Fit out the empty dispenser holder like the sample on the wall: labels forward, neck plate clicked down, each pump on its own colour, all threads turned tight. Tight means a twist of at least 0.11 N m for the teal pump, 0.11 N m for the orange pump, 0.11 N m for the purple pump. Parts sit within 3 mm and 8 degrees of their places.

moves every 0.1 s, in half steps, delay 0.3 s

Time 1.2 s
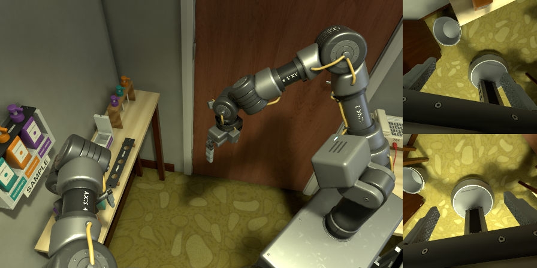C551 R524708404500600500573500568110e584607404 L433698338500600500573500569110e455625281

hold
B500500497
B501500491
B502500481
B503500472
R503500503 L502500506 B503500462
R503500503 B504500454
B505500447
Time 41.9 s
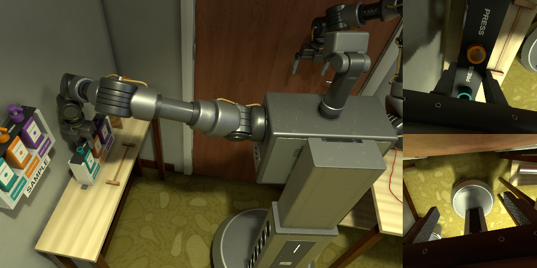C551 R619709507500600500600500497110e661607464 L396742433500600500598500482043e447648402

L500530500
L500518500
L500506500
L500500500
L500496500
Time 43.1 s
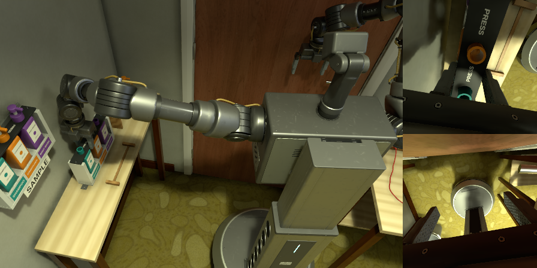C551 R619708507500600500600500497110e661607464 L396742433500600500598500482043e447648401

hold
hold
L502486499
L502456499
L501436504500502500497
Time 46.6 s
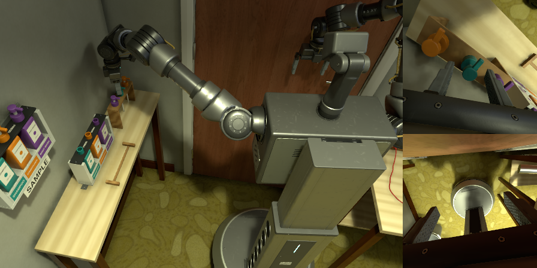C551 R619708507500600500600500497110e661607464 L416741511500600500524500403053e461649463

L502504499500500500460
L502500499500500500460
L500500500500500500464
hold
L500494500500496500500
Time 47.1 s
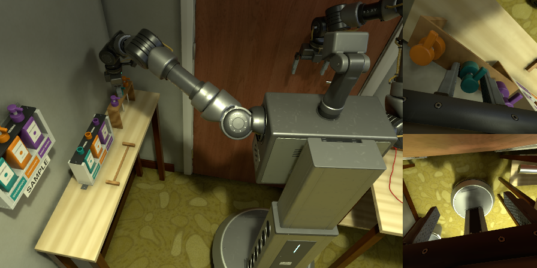C551 R619708507500600500600500497110e661607464 L416746511500600500524500403031e459652464

L500466500500482500500
L500434500500466500500
L502406499500452500500
L502392499500444500500
L502392499500442500500
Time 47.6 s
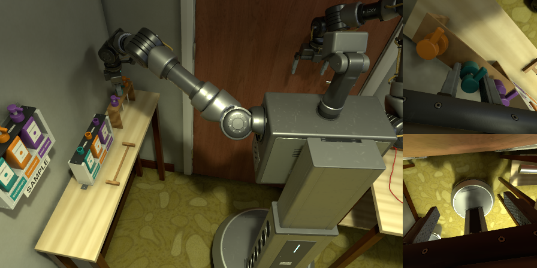C551 R619709507500600500600500497110e661607464 L416742511500600500532500405031e460651463

L499400498498440501500
L496412487497434499500
L493424471499426498500
L488438447500418500500
L480448424498414501500
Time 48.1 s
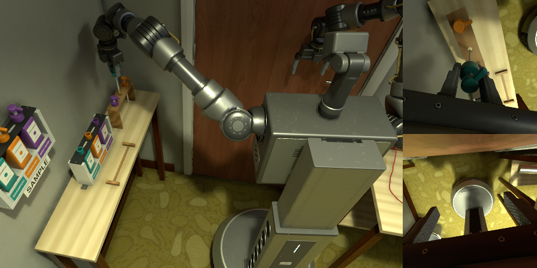C551 R619708507500600500600500497110e661607464 L416715510499600500575501434031e465641462

L477462407497414499500e485470438
L474474397500414500500e476466417
L473486393500416500500e478470410
L472494391498418501500e483474413
L474498389497420499500e486480416
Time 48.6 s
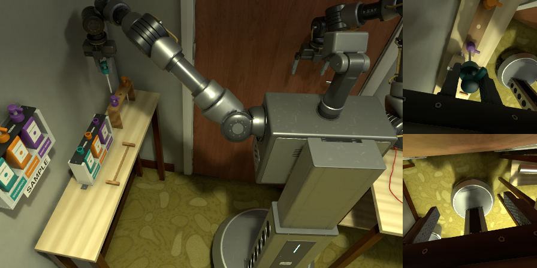C551 R619708507500600500600500497110e661607464 L411701493500600500600500505031e464634454

L474500391500420500500e484486417
L475502393500422500500e488492422
L475502393498424501500e493494431
L473502393498424501500e495498437
L473504393498422501500e495500439
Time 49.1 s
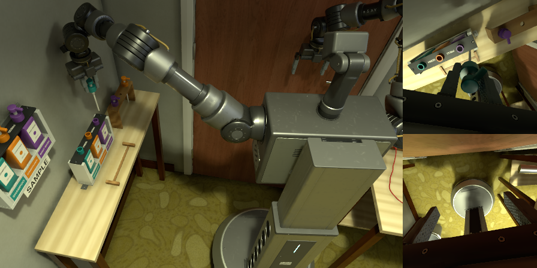C551 R619709507500600500600500497110e661607464 L404700464500600501570500572031e459628430

L475508393500422500500e493508439
L475510395500424500500e493510445
L478512410500434500500e493510458
L482512430498448501500
L491508463498472501500
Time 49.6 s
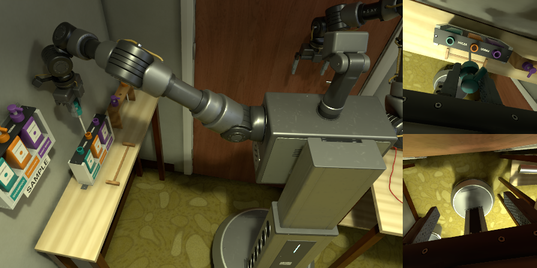C551 R619709507500600500600500497110e661607464 L398701436500600501506499600031e458628412

L498502488
hold
hold
L500498500500500500500
hold
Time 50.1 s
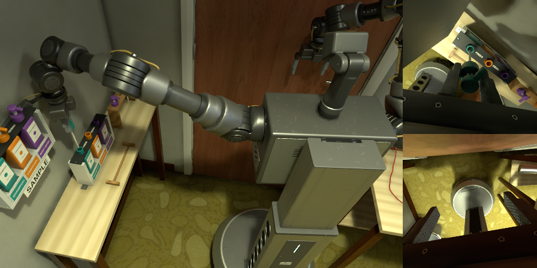C551 R619708507500600500600500497110e661607464 L395704423500600500475500597031e456630404

L501510502
L501526504502498499500
L499552503
L498580501
L500592500
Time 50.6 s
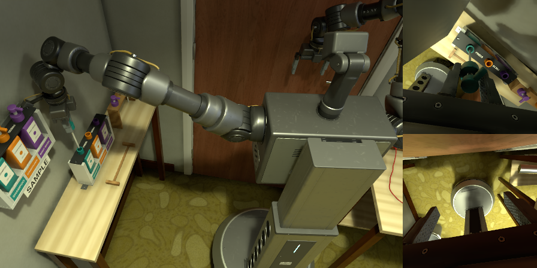C551 R619708507500600500600500497110e661607464 L395705424500600500475500597031e456631404

L500588500
L500564500
L502528499
hold
hold
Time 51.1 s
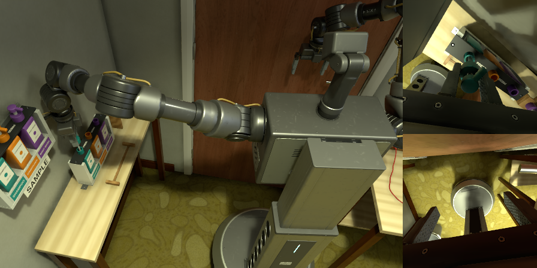C551 R619708507500600500600500497110e661607464 L394726424501600501474499597031e451642397

hold
hold
hold
hold
L499498498
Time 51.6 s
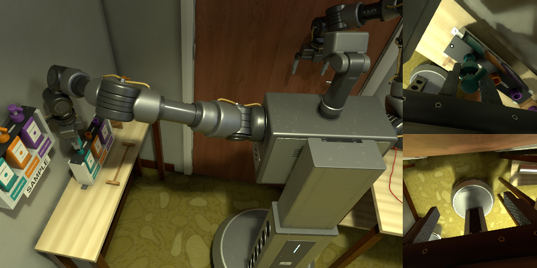C551 R619708507500600500600500497110e661607464 L395727424500600501474499597031e450644396

hold
hold
hold
L501518502
L503536501500502500500
L503540501
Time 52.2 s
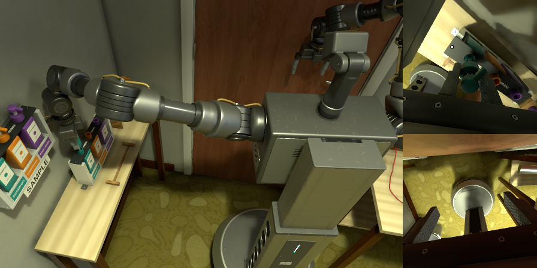C551 R619708507500600500600500497110e661607464 L394727423500600501474499597031e450644396

L500534500
L500526500
L500518500
L502510499
hold
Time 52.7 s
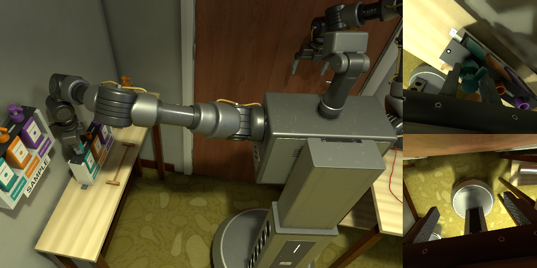C551 R619708507500600500600500497110e661607464 L394735424501600501475499597031e448648395

hold
hold
L500504500500544500500e504484511
L500504500500590500500
L500504500500610500500
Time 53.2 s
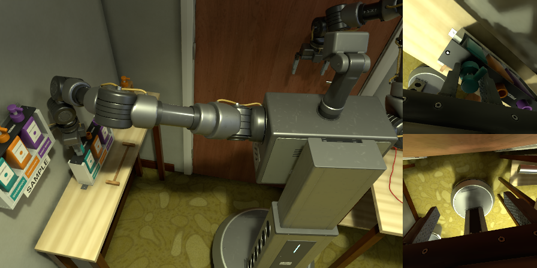C551 R619708507500600500600500497110e661607464 L394737424500600501475499597031e448650394

L500504500500612500500
L499504498500612500500
L501504497500612500500
L499504498500612500500
L500504500498612501500
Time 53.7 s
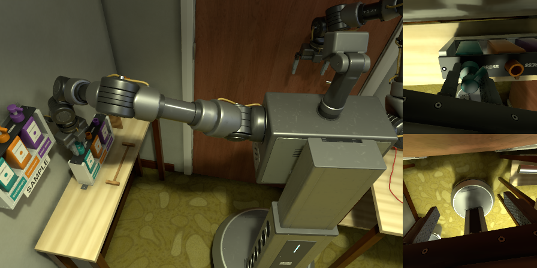C551 R619709507500600500600500497110e661607464 L394737424500600500553500585031e449644398

L500504500498612501500e508476533
L499504498500606500500
L499504498500576500500
L499504498500542500537
hold
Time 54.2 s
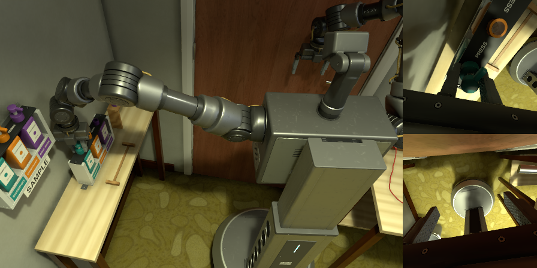C551 R619708507500600500600500497110e661607464 L395737423500600500600500500031e451638404

hold
hold
hold
hold
L503498501500494500500
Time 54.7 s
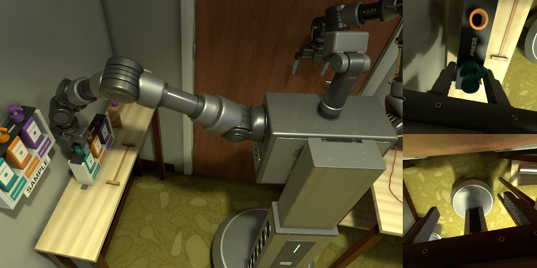C551 R619708507500600500600500497110e661607464 L394738423500600500596500473055e452637406

L501498502500456500500
L498500501500414500500
L498500501500394500500
L500500500500390500500
L502500499498388501500
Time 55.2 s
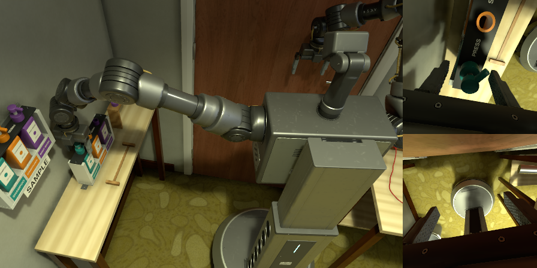C551 R619708507500600500600500497110e661607464 L394737423500600500600500495068e452637405

L502500499500390500500e491520486
L500498500500390500500
L500498500500390500500
L500500500500390500500
L500500500500396500500
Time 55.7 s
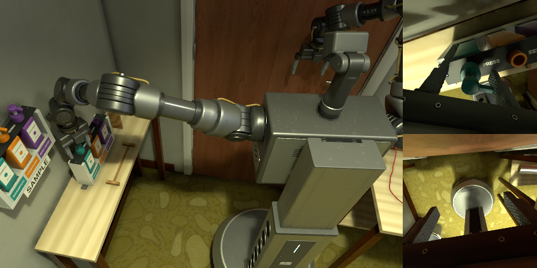C551 R619709507500600500600500497110e661607464 L394738423500600500558500582068e450643399

L500500500500428500500
L502500499500462500460
L502500499500486500460
L500498500500496500460
L500500500500500500460
